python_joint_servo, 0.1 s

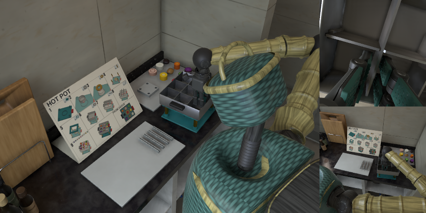R joints 135 70 51 132 -77 -85 40, 521 -328 145, -1 -2 -100, 28 -96 1, 15. Torso joints 508. Base. Camera -230 523 1121, 58 -47 -67, -64 -77 -1
arm.servo_j([2.358, 1.230, 0.897, 2.308, -1.337, -1.490, 0.697])
arm.gripper.move(0.015)
torso.move(0.508)
base.move(0.000, 0.000, 0.000)

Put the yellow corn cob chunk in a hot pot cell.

arm.servo_j([2.388, 1.223, 0.909, 2.295, -1.300, -1.515, 0.697])
arm.gripper.move(0.018)
